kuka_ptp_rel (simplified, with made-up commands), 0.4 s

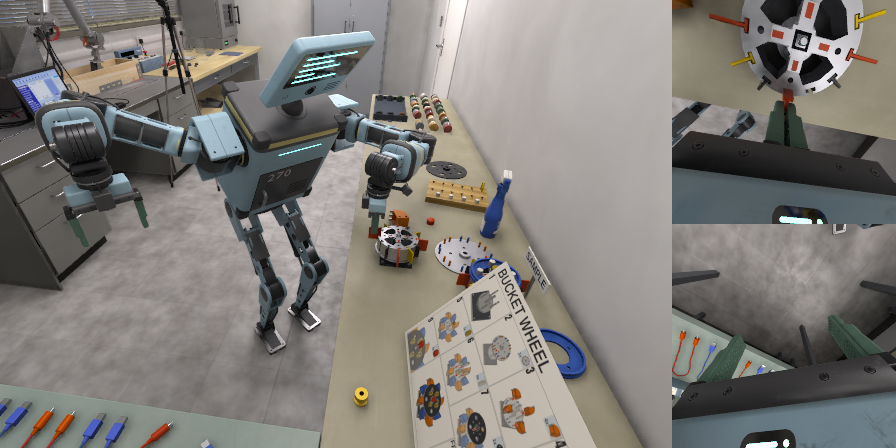R joints 75 125 -37 110 117 -93 -3, 274 -577 240, 0 0 -100, 0 100 0, 110. L joints 117 21 -81 100 88 -98 -58, 487 53 100, 1 0 -100, 69 -72 0, 3. Torso joints 356. Base. Camera 1066 -606 708, -62 54 -57, 64 77 3

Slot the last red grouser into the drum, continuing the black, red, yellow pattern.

L: PTP_REL {A1 -0.89, A2 0.05, A3 -0.48, A4 0.11, A5 -0.95, A6 0.66, A7 -0.04}
L: GRIP(0.0)
